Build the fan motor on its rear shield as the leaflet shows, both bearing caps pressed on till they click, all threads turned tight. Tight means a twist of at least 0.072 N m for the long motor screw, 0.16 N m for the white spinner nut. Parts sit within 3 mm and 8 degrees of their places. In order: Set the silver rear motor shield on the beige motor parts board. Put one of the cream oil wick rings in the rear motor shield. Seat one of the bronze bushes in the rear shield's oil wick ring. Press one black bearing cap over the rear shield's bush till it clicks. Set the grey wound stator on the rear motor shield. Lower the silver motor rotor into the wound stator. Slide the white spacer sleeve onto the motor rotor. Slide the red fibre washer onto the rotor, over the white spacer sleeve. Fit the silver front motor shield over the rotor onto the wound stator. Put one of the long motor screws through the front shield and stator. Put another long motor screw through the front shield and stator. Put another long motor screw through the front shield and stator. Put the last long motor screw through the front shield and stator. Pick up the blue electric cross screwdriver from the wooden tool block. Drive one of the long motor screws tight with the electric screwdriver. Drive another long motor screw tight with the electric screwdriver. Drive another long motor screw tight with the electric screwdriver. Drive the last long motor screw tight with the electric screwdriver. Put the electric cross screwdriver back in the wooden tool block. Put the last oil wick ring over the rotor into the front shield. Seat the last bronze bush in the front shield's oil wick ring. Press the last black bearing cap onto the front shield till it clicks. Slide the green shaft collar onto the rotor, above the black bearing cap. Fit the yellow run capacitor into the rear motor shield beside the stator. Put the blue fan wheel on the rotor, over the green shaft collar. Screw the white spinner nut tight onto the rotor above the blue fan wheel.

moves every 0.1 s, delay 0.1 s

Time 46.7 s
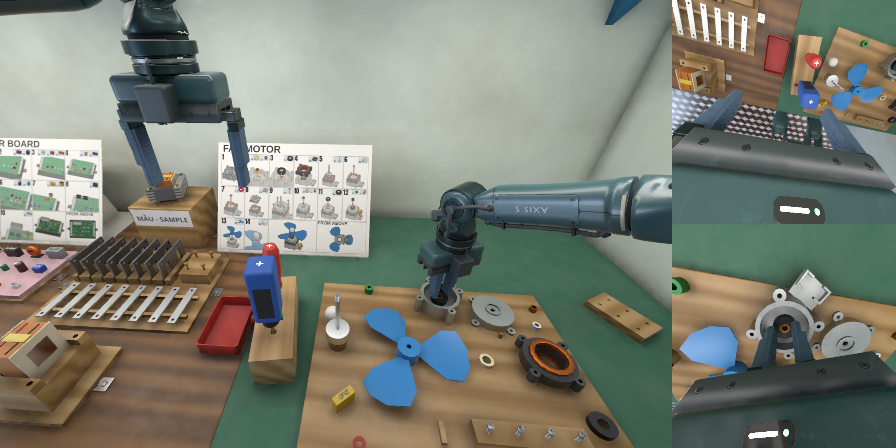C533 R556612354500600500595500531021e596528296 L457538336499600500600501495110e405495283

R500511500
R500512501
R500517500
R500521500
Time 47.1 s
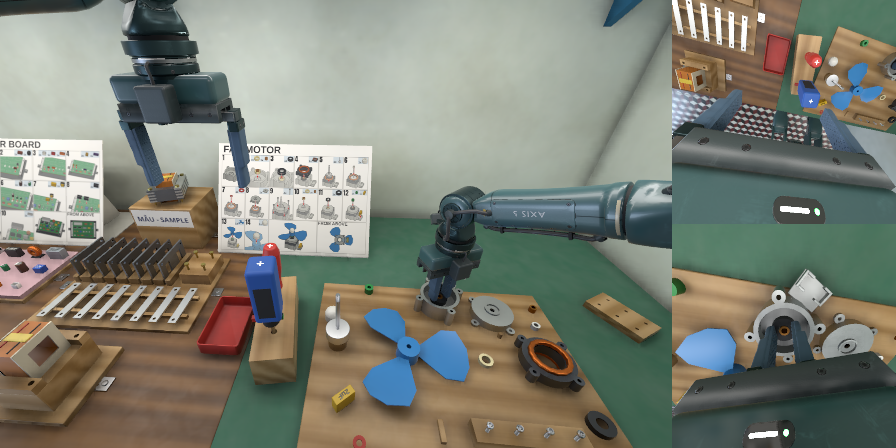C533 R557614355500600501595500531021e596530297 L457538336499600500600501495110e405495284

R500521500
Re496506503
hold
hold
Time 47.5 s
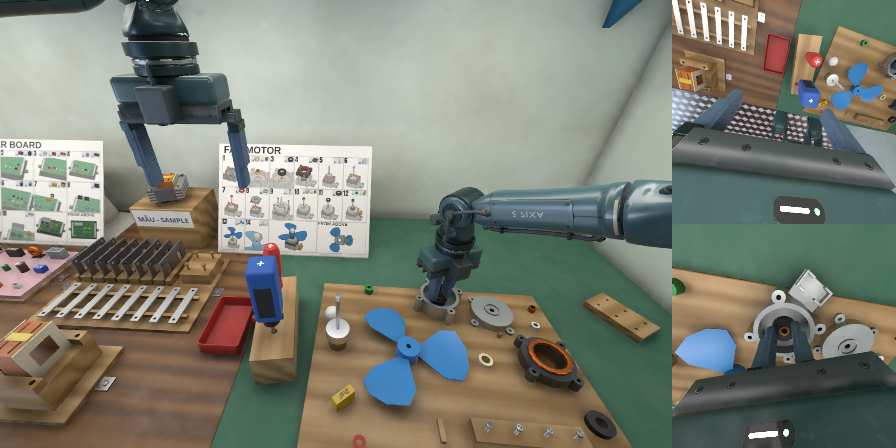C532 R557614355500600501595500531021e596530298 L457538336500600500600500495110e405495284

R500510500
R500498500
R500481500
R499465500
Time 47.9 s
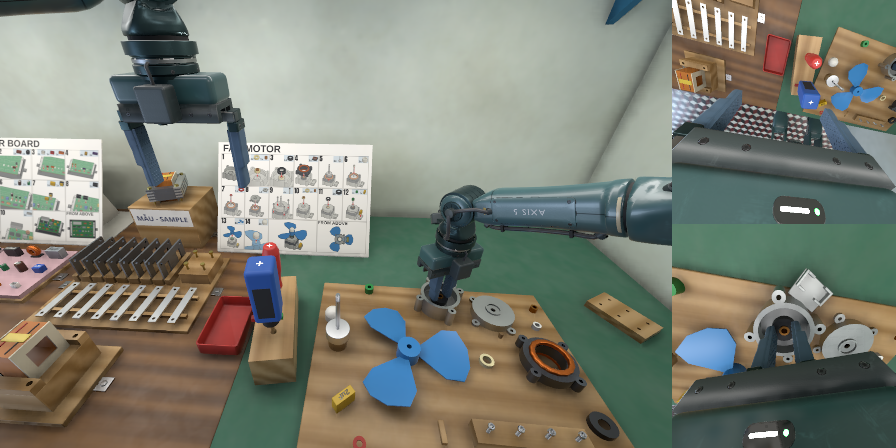C533 R556612353500600499595500531021e595529296 L457539336499600499600501495110e405495282

R497464499
R495477499500499500500
R496496500
R499509501
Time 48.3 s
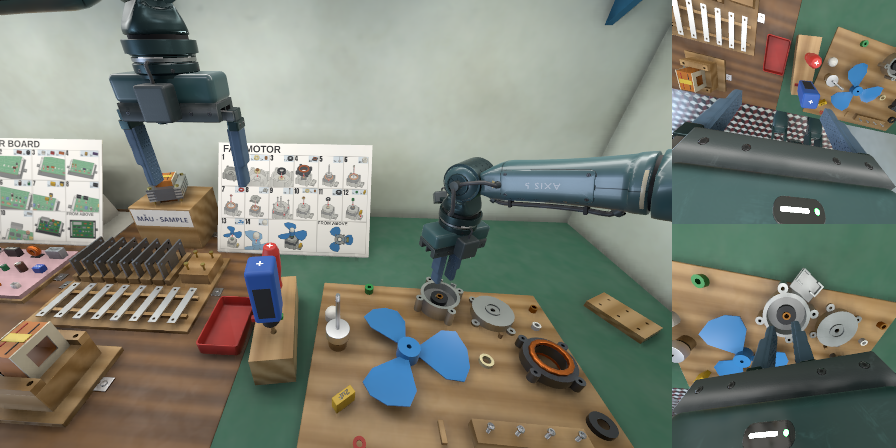C533 R555600354500600500595500532021e596523294 L457538336499600500600501495110e405495283

R501511501
R500505500
hold
hold
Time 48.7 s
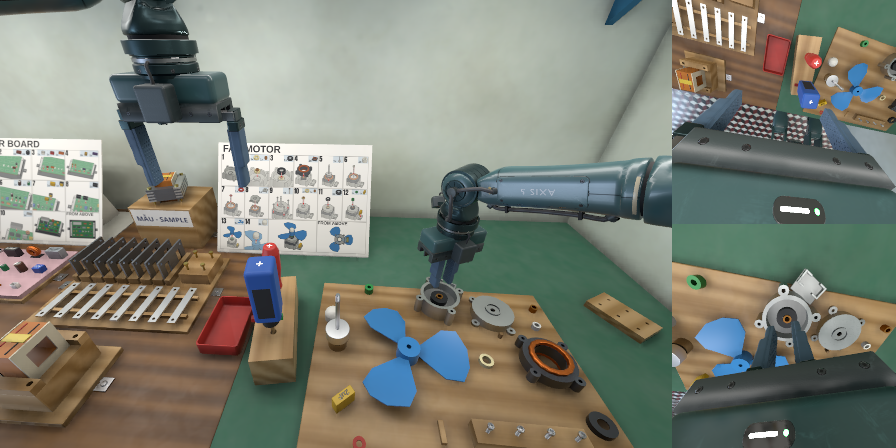C533 R555604354500600500595500532021e596524295 L457538336499600500600501495110e405495283

L500500500
R500496500e499494500 L500496500e500496500
R500488500e499486500 L500488500e500488500
R500480500e499480500 L500480500e500481500
R500476500e500478500 L500475500e501478500
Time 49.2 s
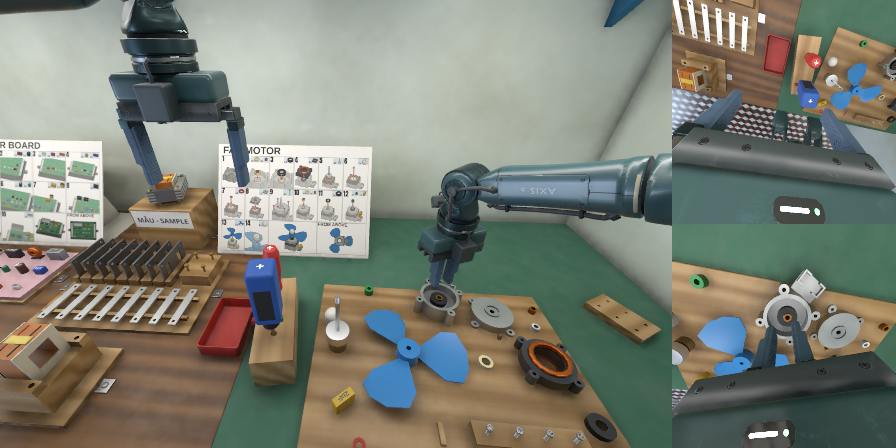C533 R555603354500600500595500532021e596522295 L457538336499600500600501495110e405494283

R500475500e500478500 L500475500e501478500
R501477500e500479500 L500478500e501479500
R501479500e500480500 L500480500e500480500
R500481500e500480500 L500481500e500480500
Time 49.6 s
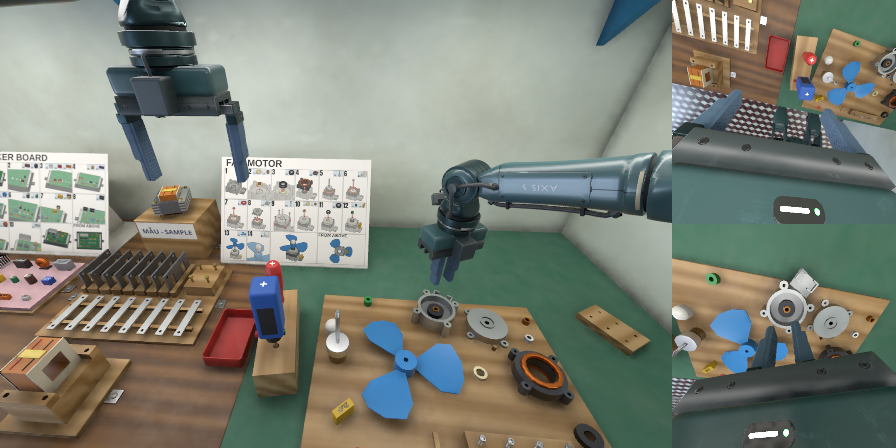C533 R555602354500600500595500532021e596523295 L457537336499600500600501495110e406495283

R500481500e499480501 L500481500e499480500
R500482500e499480501 L500482500e499480500
R500486500e499483501 L500486500e498481500
R500493500e499490501 L500493500e499488500
